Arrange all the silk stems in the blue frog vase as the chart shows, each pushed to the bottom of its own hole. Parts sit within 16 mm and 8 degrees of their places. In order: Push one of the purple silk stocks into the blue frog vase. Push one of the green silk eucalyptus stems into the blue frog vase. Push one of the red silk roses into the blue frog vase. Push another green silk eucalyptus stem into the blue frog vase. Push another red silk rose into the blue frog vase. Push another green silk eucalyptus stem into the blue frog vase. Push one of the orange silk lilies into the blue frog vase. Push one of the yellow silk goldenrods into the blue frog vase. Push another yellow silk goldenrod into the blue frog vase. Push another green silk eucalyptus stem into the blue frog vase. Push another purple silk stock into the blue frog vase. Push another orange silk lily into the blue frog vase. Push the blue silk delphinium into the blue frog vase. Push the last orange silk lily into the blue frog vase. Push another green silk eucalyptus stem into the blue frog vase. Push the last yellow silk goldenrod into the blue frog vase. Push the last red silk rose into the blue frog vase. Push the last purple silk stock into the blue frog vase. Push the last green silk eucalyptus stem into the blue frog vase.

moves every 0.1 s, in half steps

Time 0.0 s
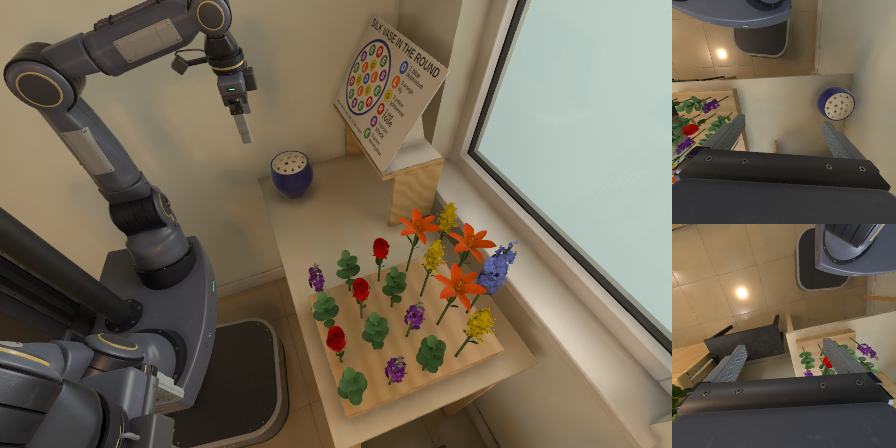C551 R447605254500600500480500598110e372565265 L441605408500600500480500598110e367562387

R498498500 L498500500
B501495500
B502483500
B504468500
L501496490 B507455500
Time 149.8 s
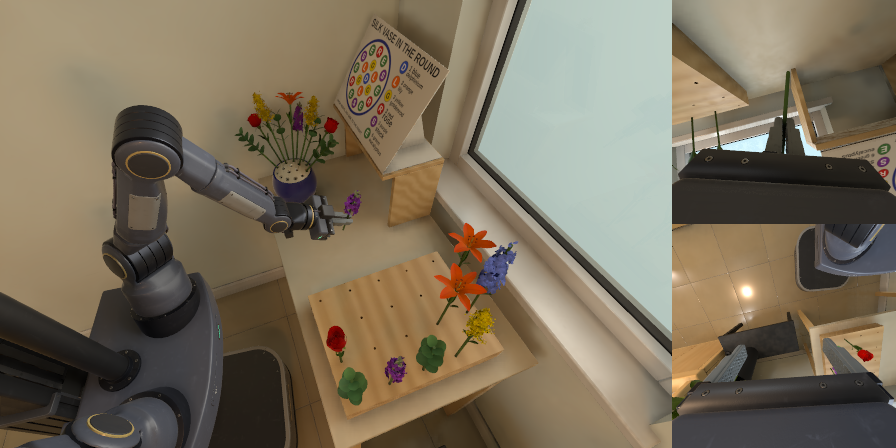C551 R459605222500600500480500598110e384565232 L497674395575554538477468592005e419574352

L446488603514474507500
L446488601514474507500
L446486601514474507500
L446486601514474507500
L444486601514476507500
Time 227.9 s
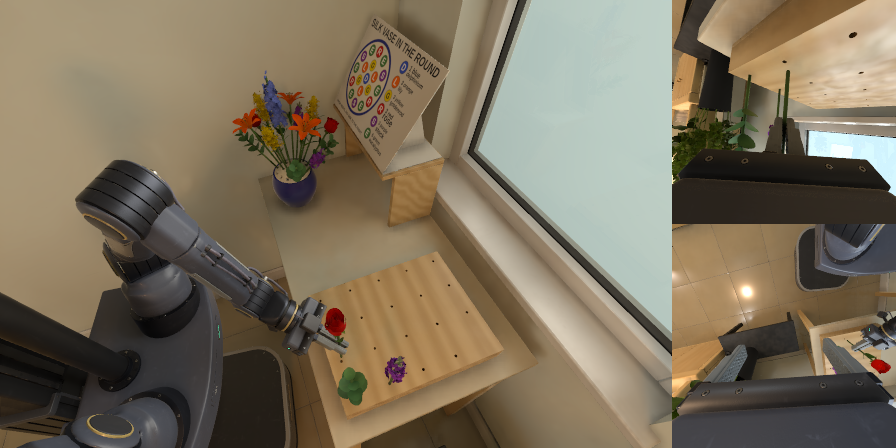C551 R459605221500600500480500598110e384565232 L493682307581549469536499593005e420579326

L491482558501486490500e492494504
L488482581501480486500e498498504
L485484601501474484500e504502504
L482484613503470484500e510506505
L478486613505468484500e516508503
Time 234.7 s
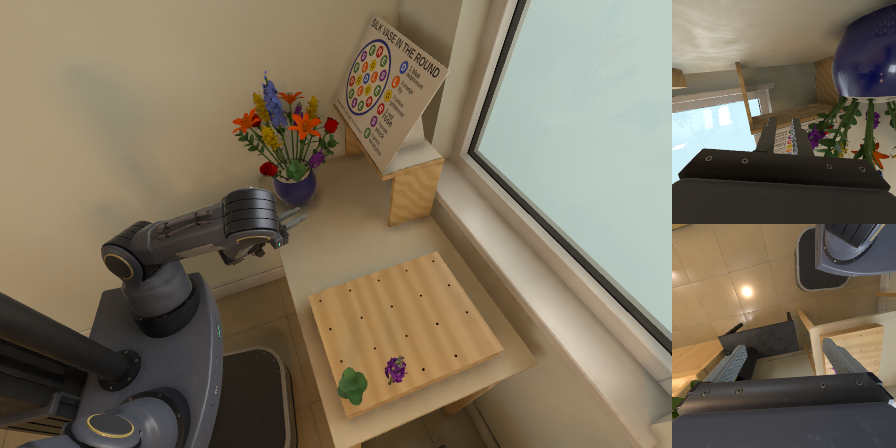C551 R459605222500600500480500598110e384565232 L462683407578514561442478579021e451611344

L546508422493536512500e482476455
L546506424493536512500e480476459
L544506424493534512500
L544506422495536510500
L542508422495536510500
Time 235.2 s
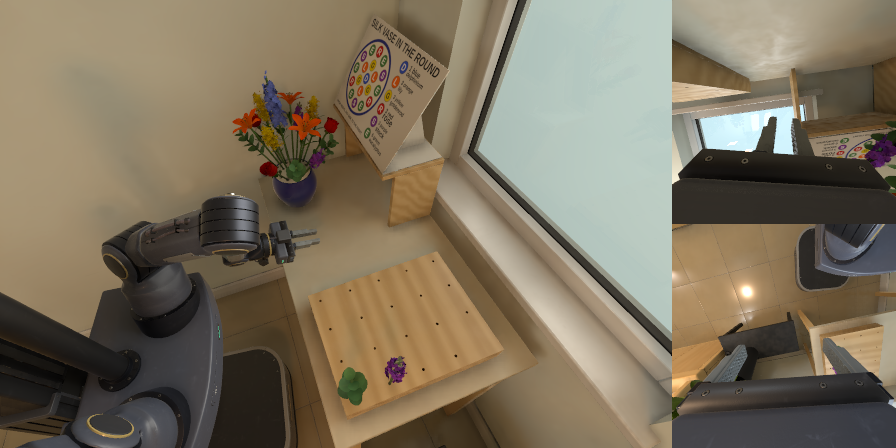C551 R459605222500600500480500598110e384565232 L475685385591526532473478594021e446604333

L542508420493536510500
L538506420495536510500e477478475
L538506420495536510500e477480475
L538506420495536512500e479480481
L536506420495536510500e483480487
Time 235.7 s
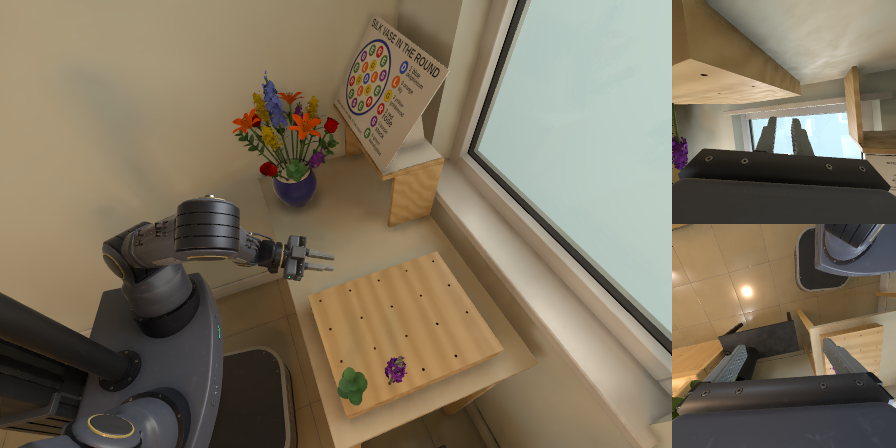C551 R459605221500600500480500598110e384565232 L487688363593536499508481598021e440598327

L536506418495536510500e485484489
L536506418495536510500e486486491
L534504418497536510500e488490493
L534506418497536510500e492494496
L532506418495536510500e496498498
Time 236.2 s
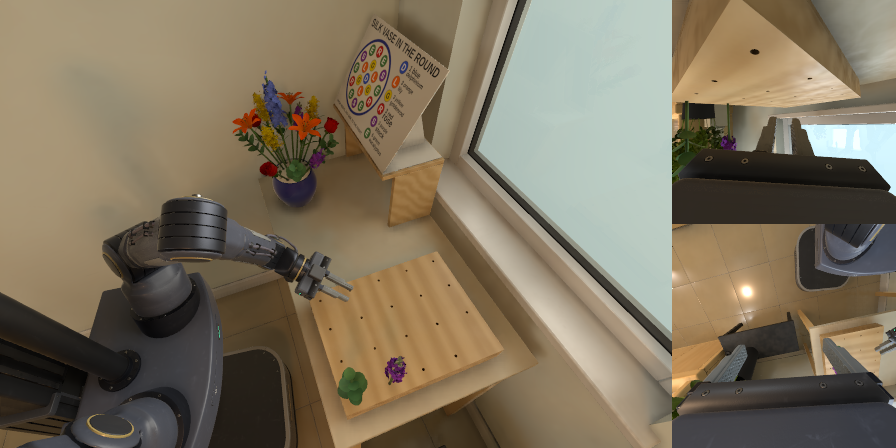C551 R459605221500600500480500598110e384565232 L497690340584543467542487590021e437595325

L535504416495536510500e498502498
L535504416497536510500e502506496
L533506416497536510500e508510496
L533506416498536508500e512518497
L532506420496532508500e514522495
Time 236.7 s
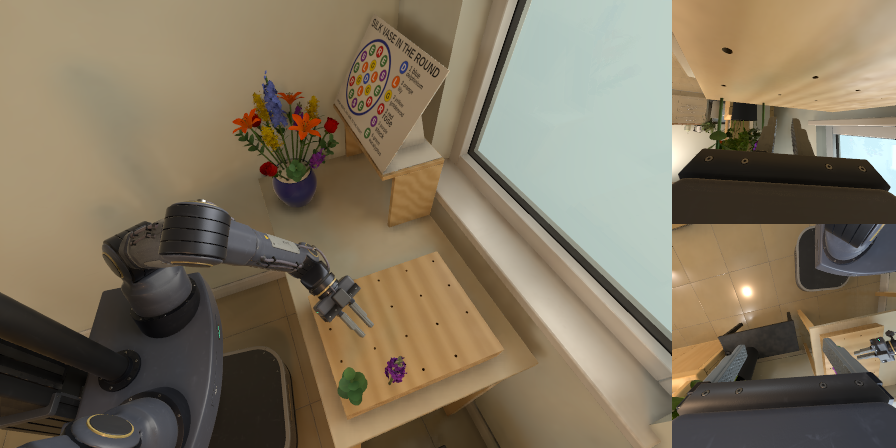C551 R459605221500600500480500598110e384565232 L507692317564549440570494571021e438597323

L530508422496530508500e516528493
L523506437498526506500
L517506451498520504500
L512504467498514502500
L507502478
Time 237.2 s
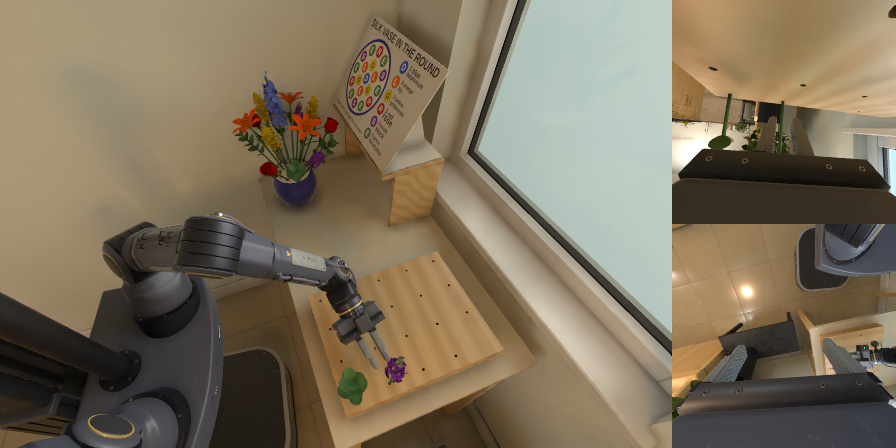C551 R459605221500600500480500598110e384565232 L514694300546550427585500553021e442604322

L503498490500502500500
hold
hold
L502502498
L505508490
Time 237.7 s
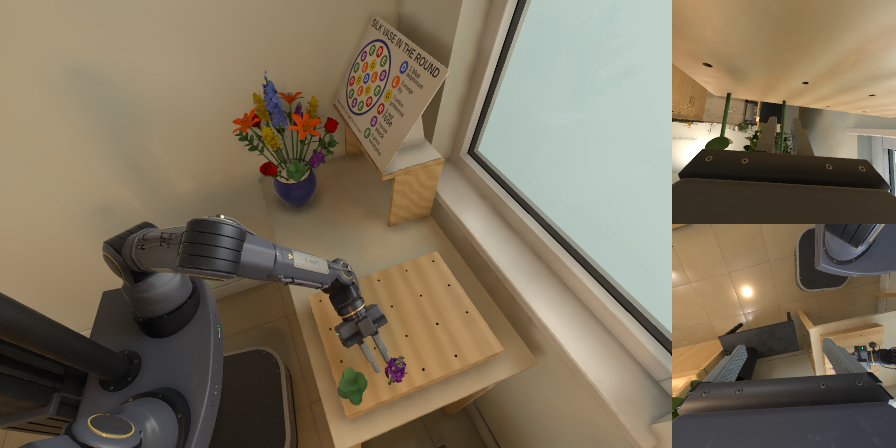C551 R459605221500600500480500598110e384565232 L514694299546550427585500553021e442604322

L511514481
L515514473
L516510471
L513506475500502500479e503518484
L509502484
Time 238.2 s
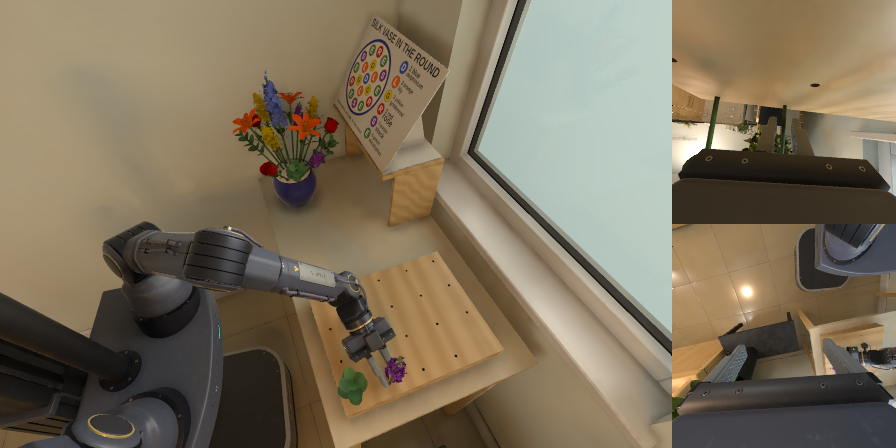C551 R459605221500600500480500598110e384565232 L519698292545550426585500552021e443609319

L505500490
hold
hold
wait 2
L500498502
hold
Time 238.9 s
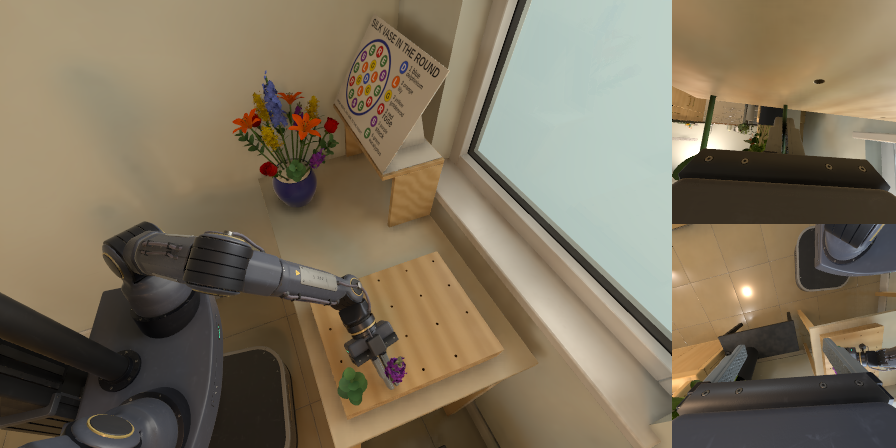C551 R459605221500600500480500598110e384565232 L519698290545550426586500552005e443610318

hold
L500496502
L500488502
L500474502
L500454502
L498440502
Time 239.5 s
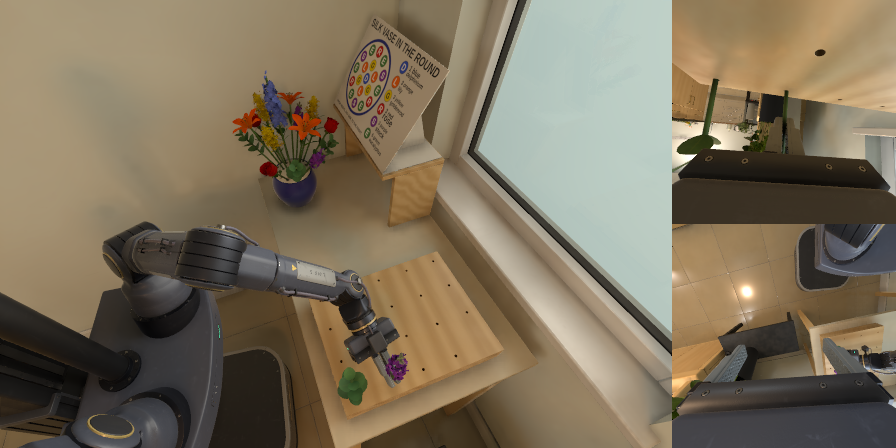C551 R459605221500600500480500598110e384565232 L519691290545550426585501552005e442606319

L498440502
L498446504498498498500e478470499
L493462514
L485476523496496500500
L474480545494490498500
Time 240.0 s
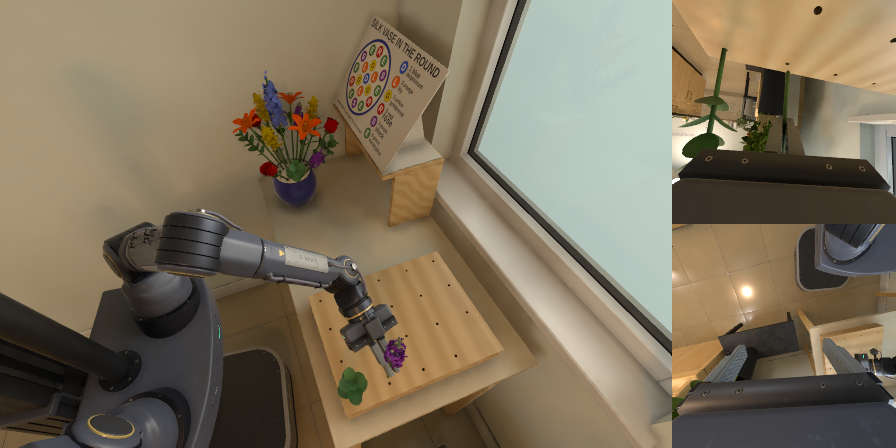C551 R459605221500600500480500598110e384565232 L518681294548548427584501555005e437598320

L463482564492484498500
L454484580492482498500e484466529
L447484587490480497500e486468531
L443484591490480497500e488470539
L443486591490480497500e490474544
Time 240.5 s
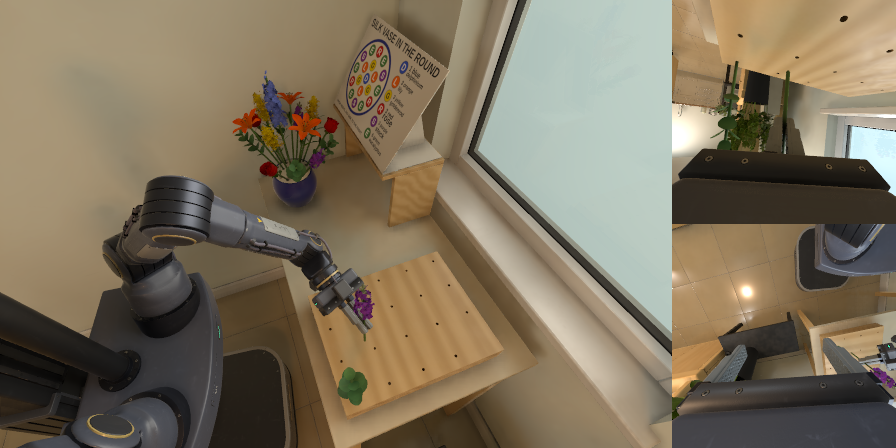C551 R459605221500600500480500598110e384565232 L504677316562541433572504569005e432589329

L443488591490478497500e492478544
L441486593490476495500e494480546
L441486589490478495500e495484548
L439488591490478495500e497488552
L439488589490476495500e499492554
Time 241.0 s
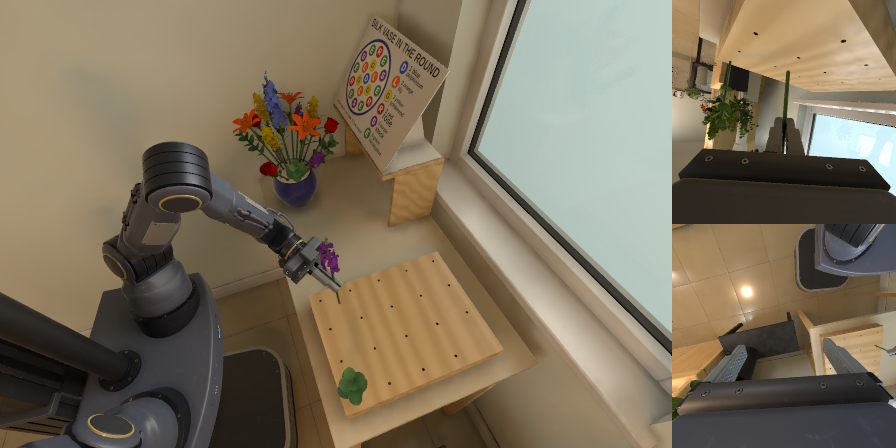C551 R459605222500600500480500598110e384565232 L488673342577533445556508583005e430583342

L439488591490474495500e499492556
L439488589492476496500e501496558
L437488591492474496500e501500562
L437488589490474495500e500504566
L435490589490472495500e498508568
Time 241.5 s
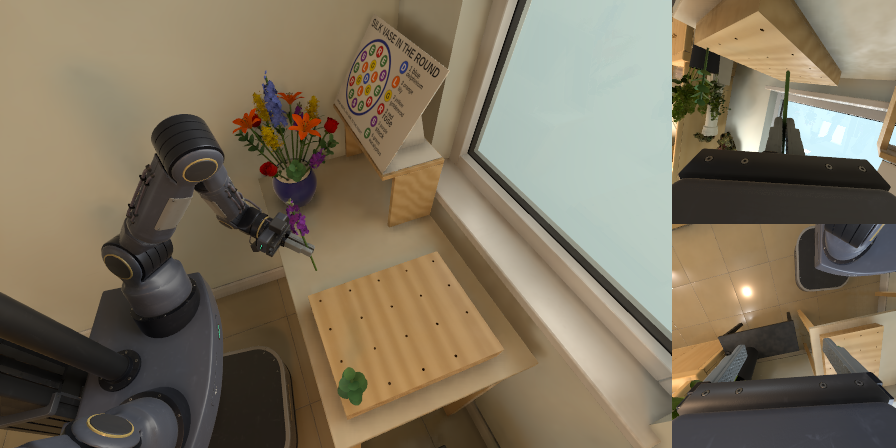C551 R459605222500600500480500598110e384565232 L472670366590526464534514593005e430582358

L437490589490470495500e496510570
L435488591492470496500
L433488593492468494500e469502590
L435490593492466494500e449498599
L437490589492466494500e441496587
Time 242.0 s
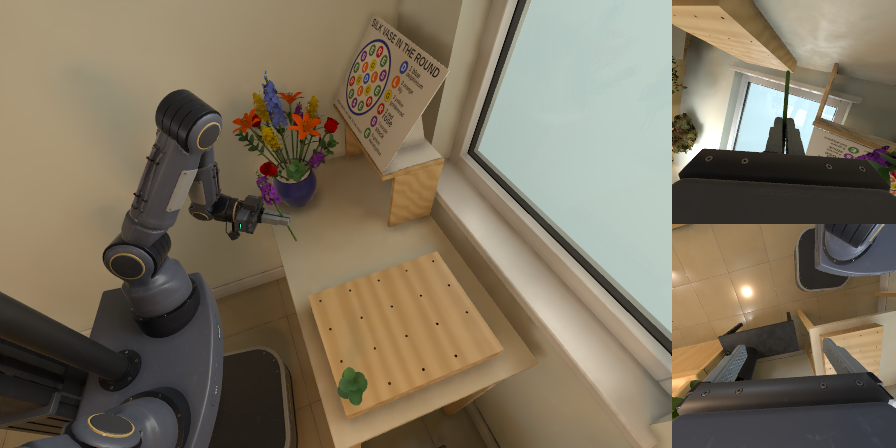C551 R459605222500600500480500598110e384565232 L454668391598519491505520598005e423584381

L439490585492464496500e438494573
L446492579492464496500e449498555
L450492577492464494500e456500544
L454494574492466494500e456500534
L454494574494464496500e465500526
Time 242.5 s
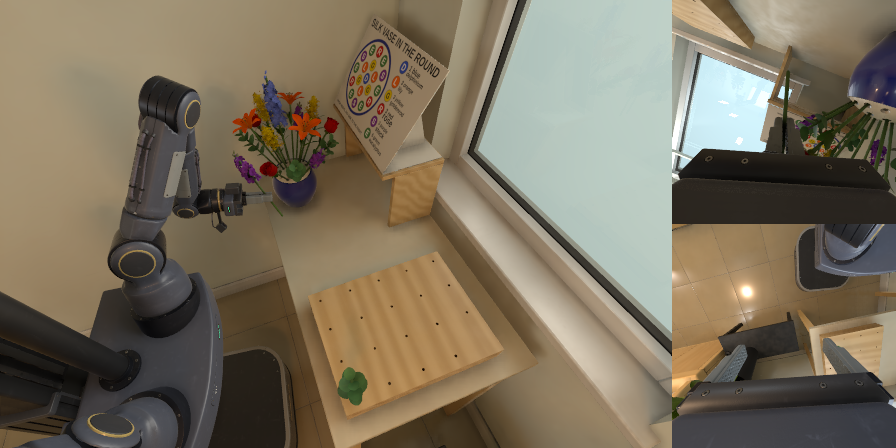C551 R459605222500600500480500598110e384566232 L440666413596515523474528592005e409583396

L458496570494464496500e481500517
L462496566492464496500e489502511
L466496564494462496500e492500506
L469496562494462496500e492498502
L473498561494462494500e494496498
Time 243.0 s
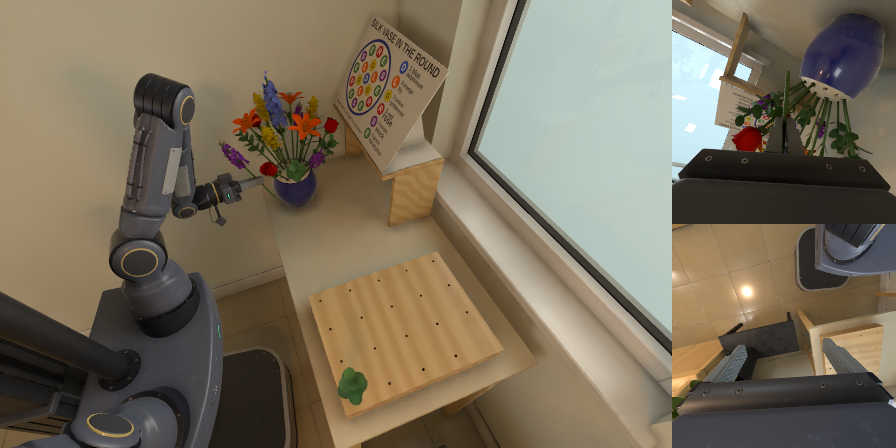C551 R459605222500600500480500598110e384565232 L431665431584513553446535576005e406583399

L475498559494464494500e496494494
L479500557494464496500e497492490
L483500555492464496500e499490486
L485500551492464496500
L487500551494464496500
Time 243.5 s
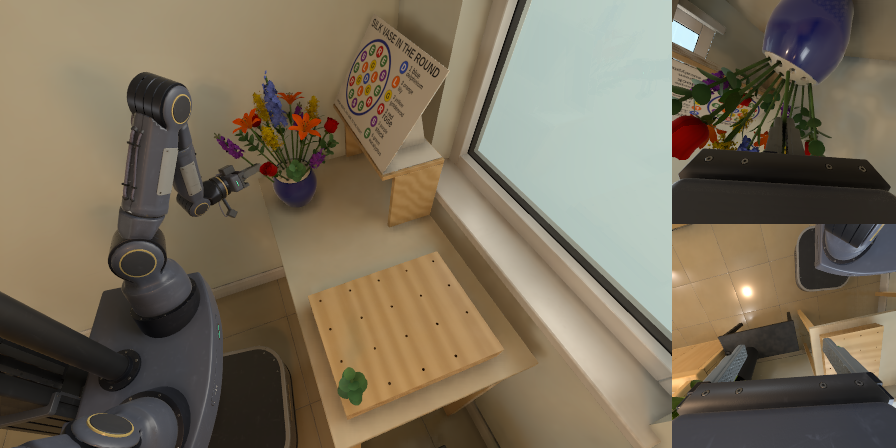C551 R459605222500600500480500598110e384565232 L426665446562514577426542552005e405581396

L489500548494466496500
L492500544494468496500
L496500534496474496500
L499500526496480496500
L497500518498486498500
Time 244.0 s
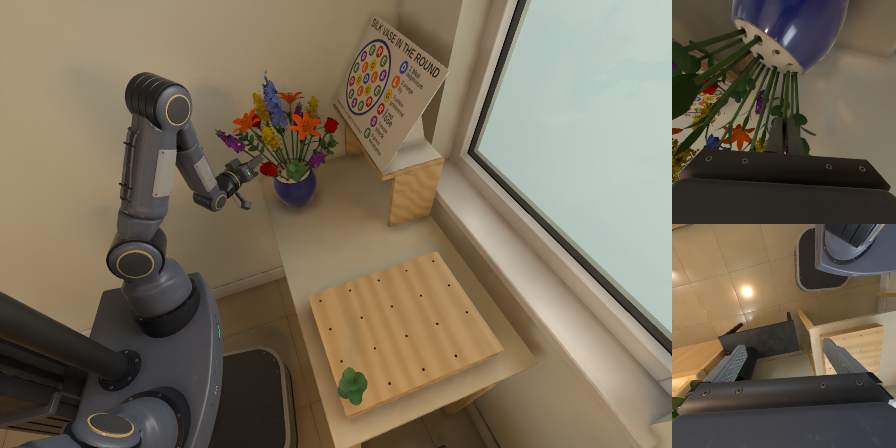C551 R459605222500600500480500598110e384565232 L425666456542515590417547530005e406580393

L497498510498494500500
L500498504500498500500
hold
L498500500500500500500
hold
hold
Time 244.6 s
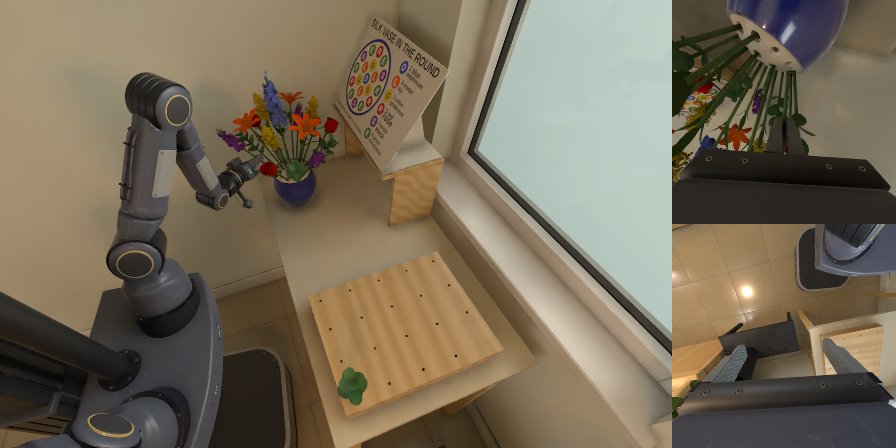C551 R459605222500600500480500598110e384565232 L425666457540516590417547529005e407579393

L500500498
L500504496
L502506498
L504508500
L506510502
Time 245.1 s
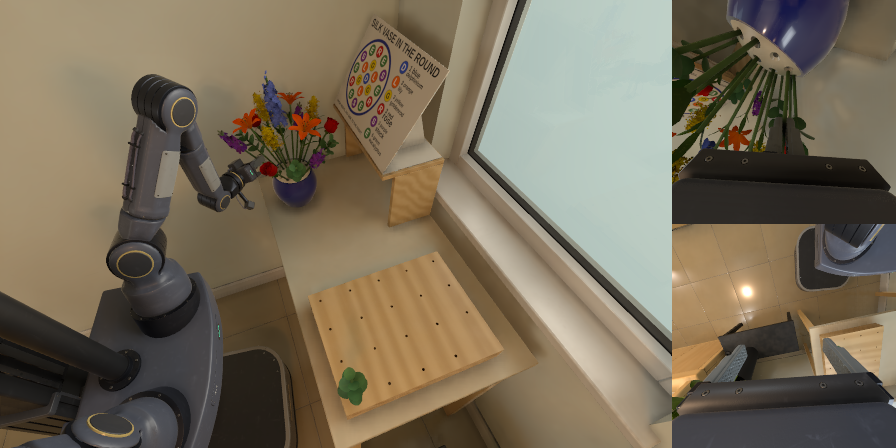C551 R459605222500600500480500598110e384565232 L426668457540516590417547529005e409581393

L506512502
L510514503
L512520503
L514522505
L514522505
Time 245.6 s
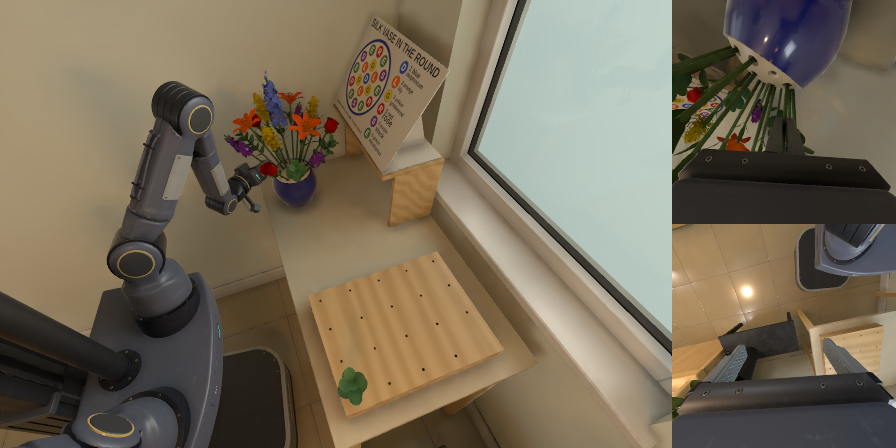C551 R459605222500600500480500598110e384565232 L430673459540516590417547529005e415586396

L512522503
L510518503
L508512502
L506510502
L502506500
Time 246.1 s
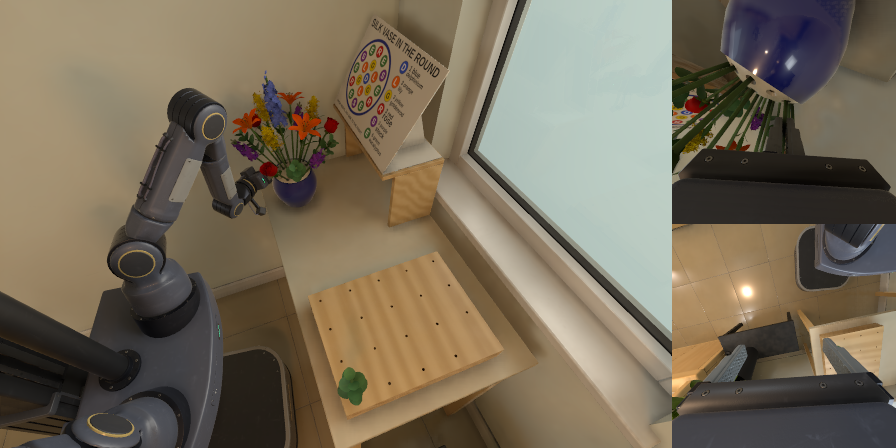C551 R459605222500600500480500598110e384565232 L432677459540515590417547529005e420591398

L500502500
hold
hold
L500502500500500500516
L500500500
hold
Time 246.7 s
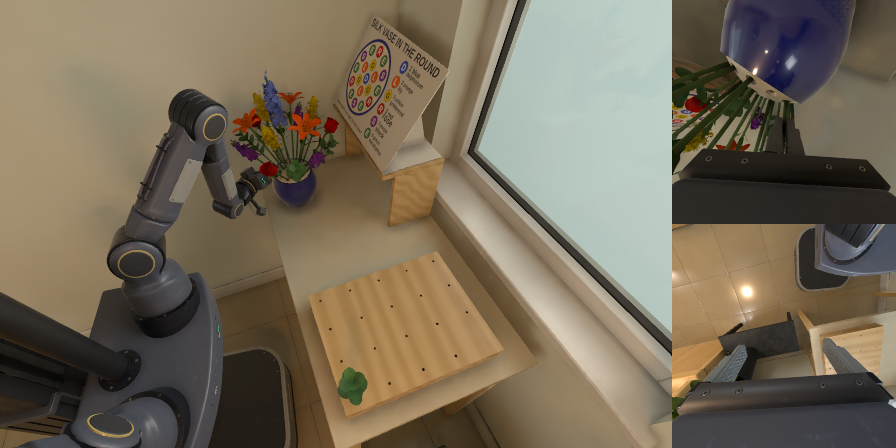C551 R459605222500600500480500598110e384565232 L432677459540515590417547529005e420591398

hold
hold
L496498498
L495500488
L491500475
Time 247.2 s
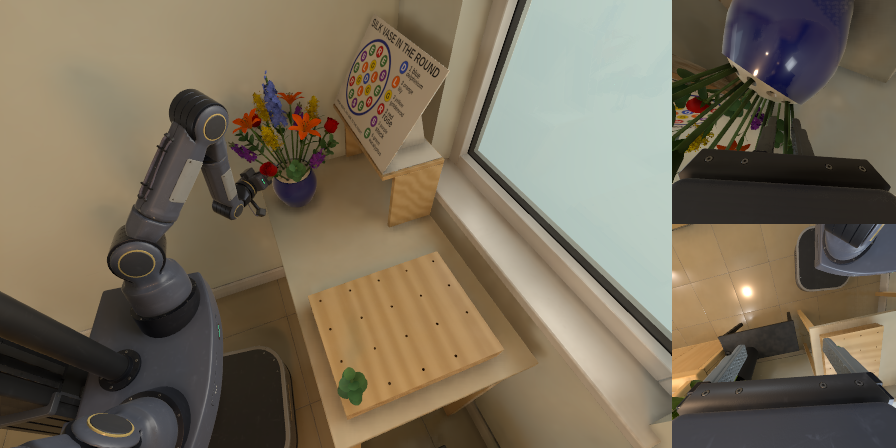C551 R459605222500600500480500598110e384565232 L432677458540515590417547529021e420591398

L492504456
L495508438500502502500
L510510418502508506500e537516478
L529510405504516508500e550522469
L545510400503520510500e552522461
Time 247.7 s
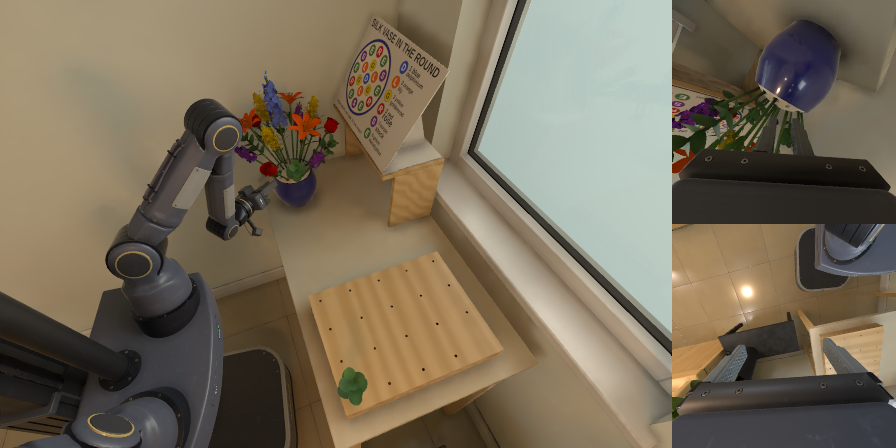C551 R459605222500600500480500598110e384565232 L436680437546516587417543536021e428595393

L553510405503522510500e549520455
L557510405505526512500
L559510405505528512500
L559510405505530512500
L559510405507532512500
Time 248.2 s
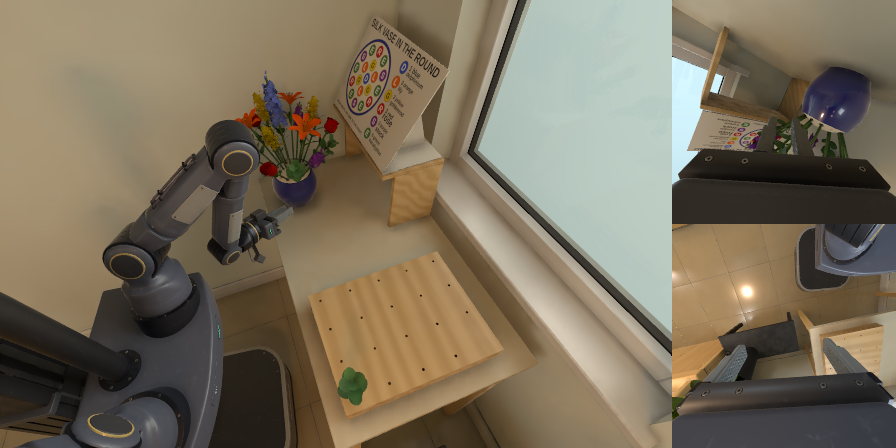C551 R459605222500600500480500598110e384565232 L452683411565519573425531558021e440599379

L557510403507532512500
L555510401505534512500
L551510401505536512500
L547510402505536510500
L543510402505536510500
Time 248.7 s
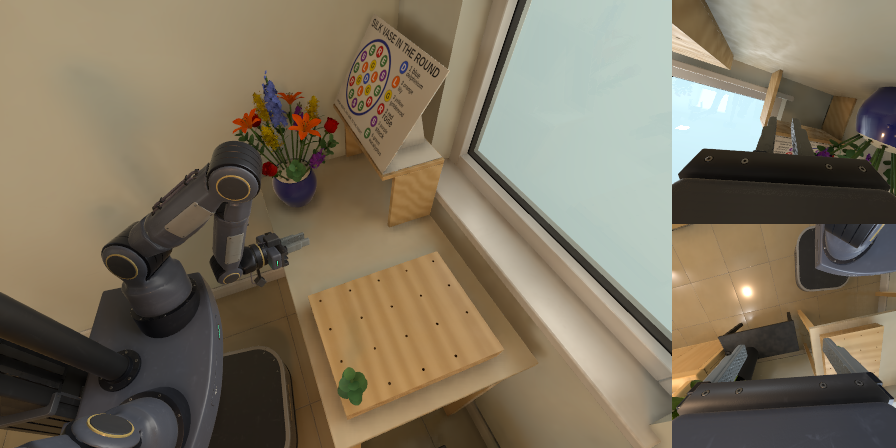C551 R459605222500600500480500598110e384565232 L467686384583524550445519581021e445599362

L539508402505534510500
L533508404505534510500
L531508404505536510500
L529508405505536510500
L527508403505536510500
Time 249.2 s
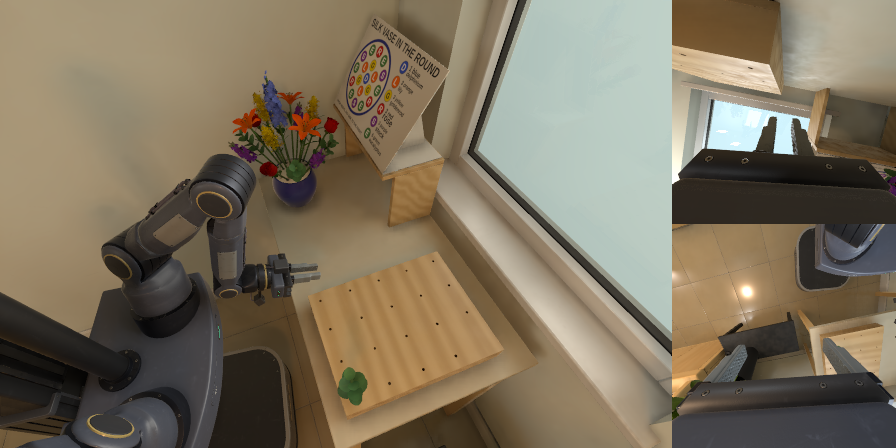C551 R459605222500600500480500598110e384565232 L476689357593531522473510596021e443596349

L523508401505536510500
L521506403505536510500
L521506401503536510500
L519506403504536508500
L519506403506536508500
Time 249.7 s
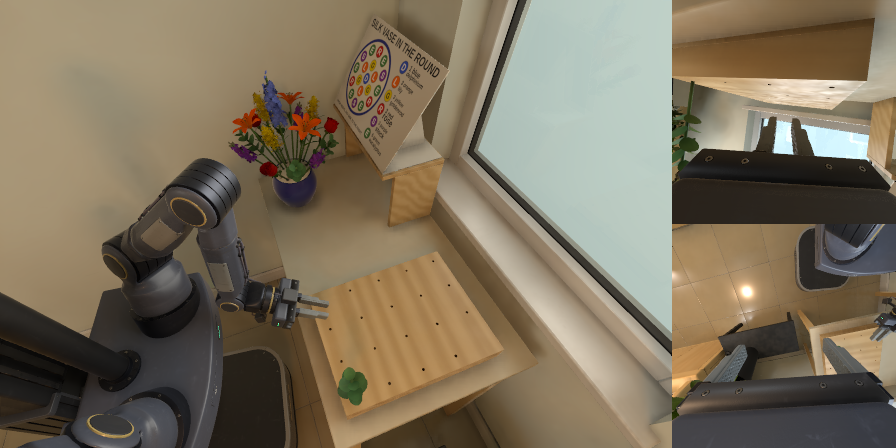C551 R459605221500600500480500598110e384565232 L482691330592538493506504600021e438591340

L519506399506536508500
L518506393505536510500e481486475
L518506395505536510500e483488475
L517504399504532508500e487494479
L517504407504528506500
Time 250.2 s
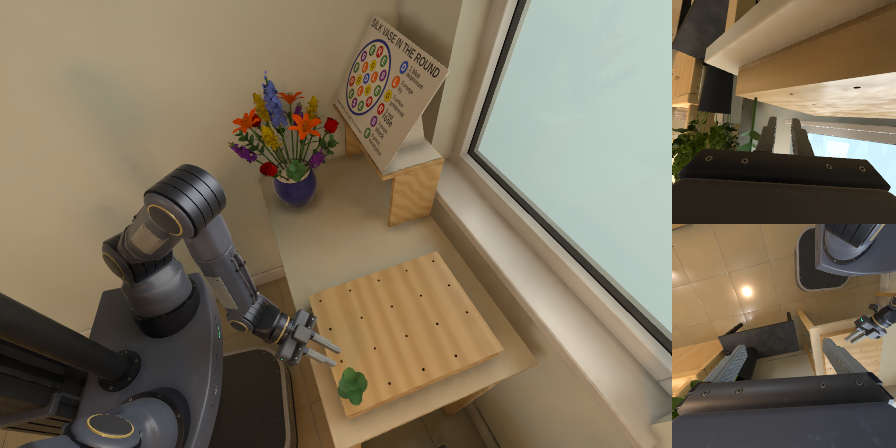C551 R459605221500600500480500598110e384565232 L488693301582547467537501593021e434589334

L512504421504524506500
L509502440504518504500
L506500460502512502500
L503500478500506502500
L500498492
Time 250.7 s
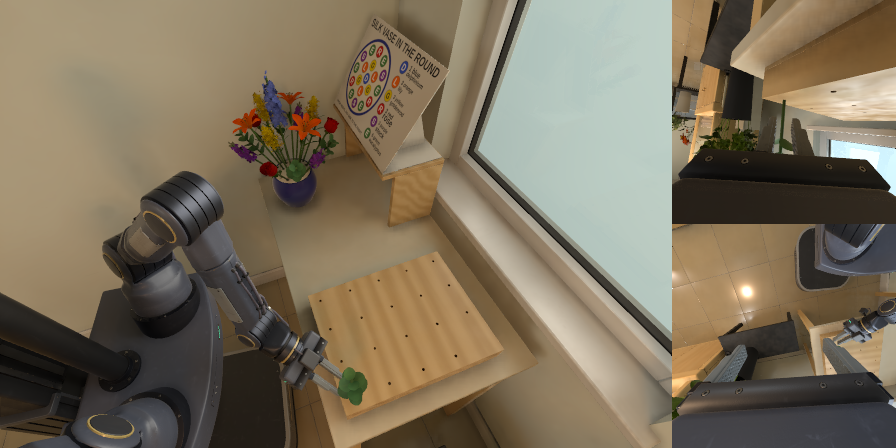C551 R459605221500600500480500598110e384565232 L491694289576550459548500588021e434589331

hold
hold
hold
L502504498
L510508495
L521514491
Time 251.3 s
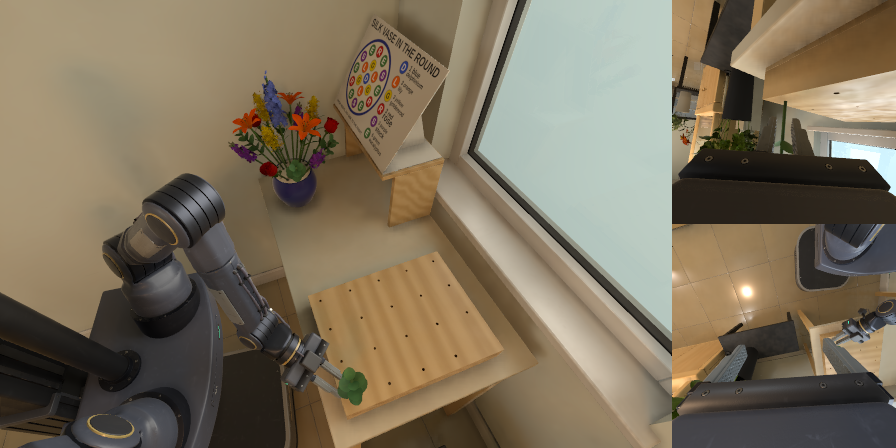C551 R459605221500600500480500598110e384565232 L492695288576550459548500588021e434590330

L529516486
L529512486
L525506487500500500479
L517502491
L508500494
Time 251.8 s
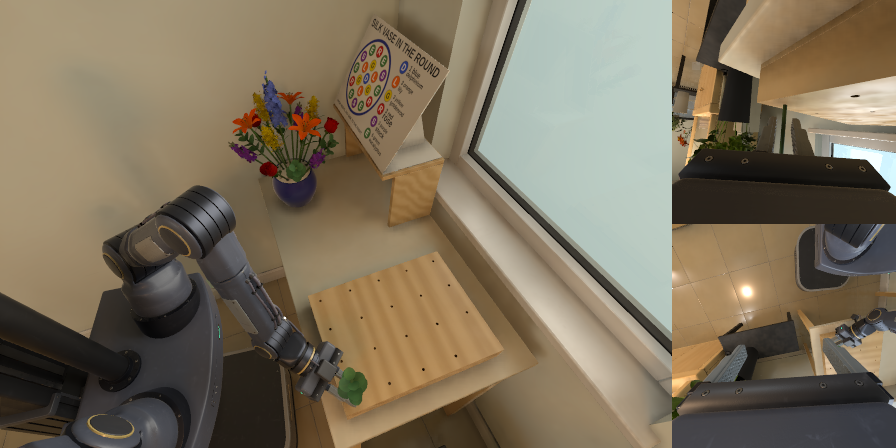C551 R459605221500600500480500598110e384565232 L499698284576550459548500588021e438595328

hold
hold
hold
hold
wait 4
L498488502
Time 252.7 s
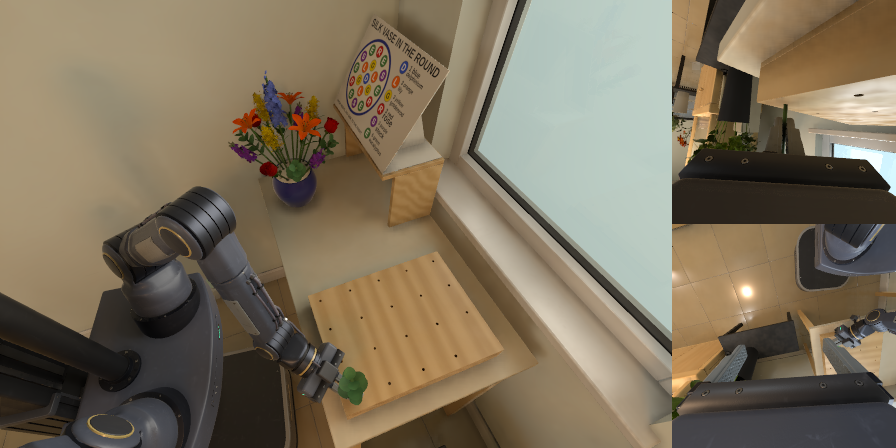C551 R459605221500600500480500598110e384565232 L500698284576550459548500588005e438595328

L498474502
L498456502
L498440500
L498440500
L498450504
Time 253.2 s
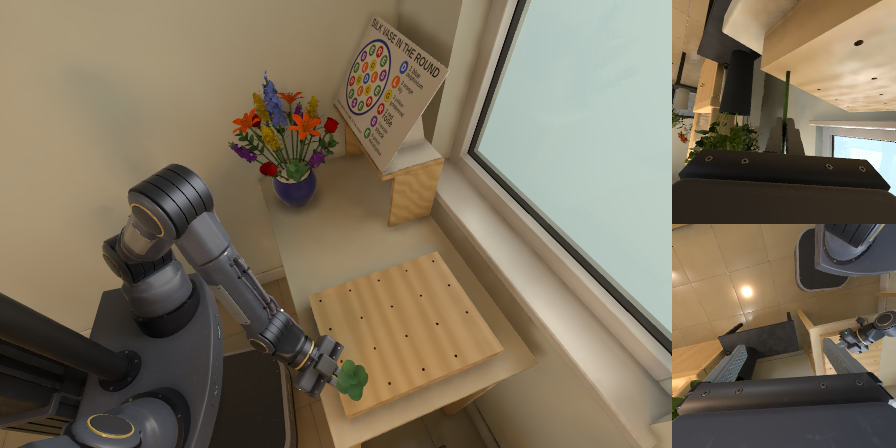C551 R459605221500600500480500598110e384565232 L500685284576550459548500588005e431586331

L495466516500500498500
L492476532
L487480555496498496500
L480482577496498494500
L473486593496496492500
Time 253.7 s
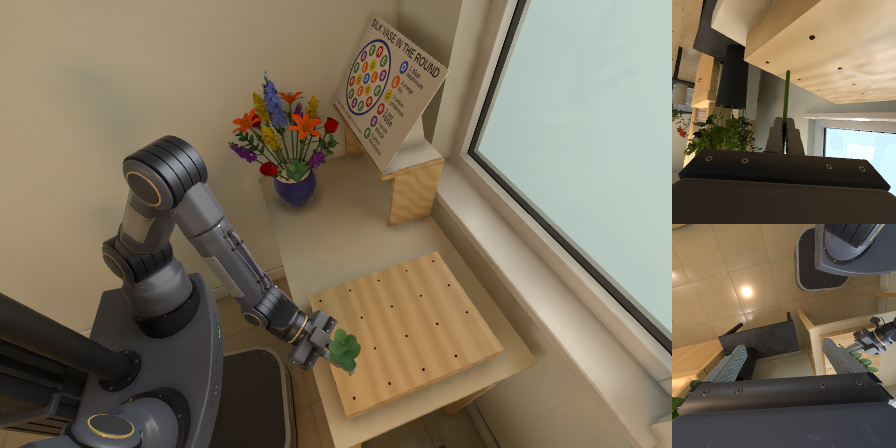C551 R459605221500600500480500598110e384565232 L497679298578547459547500589005e427581342

L470488603497496490500
L468490604497494490500
L466492604496494492500e493496562
L464494604497492490500e491498560
L462494602497492490500e491504562
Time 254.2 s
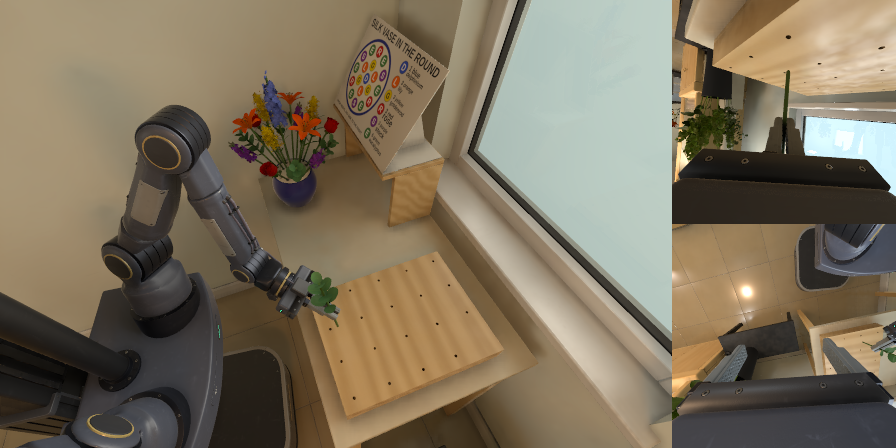C551 R459605222500600500480500598110e384565232 L488677326585538463541499591005e425579360

L460496602497490490500
L460496602496488492500
L458498602498488492500
L454498604499486490500
L450498601499484490500
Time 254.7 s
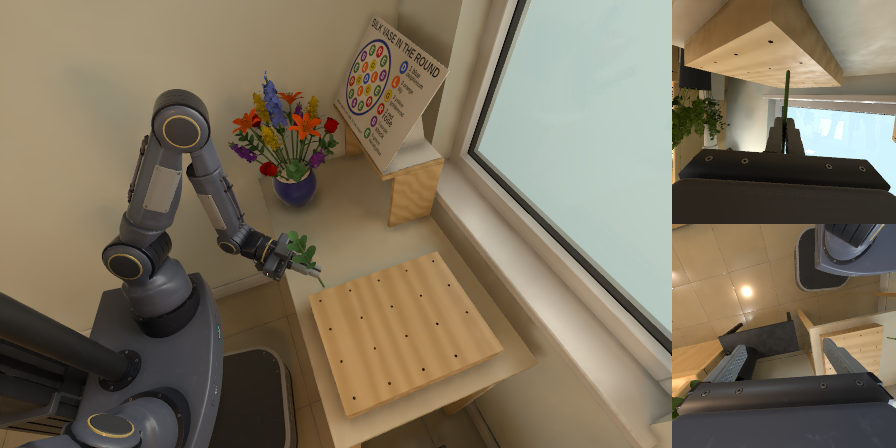C551 R459605222500600500480500598110e384565232 L476676354591530472530498595005e422581378

L448498601499482490500
L449498597499482490500e491520552
L445498599499480490500e491524552
L443498597499476490500
L441498597499474490500
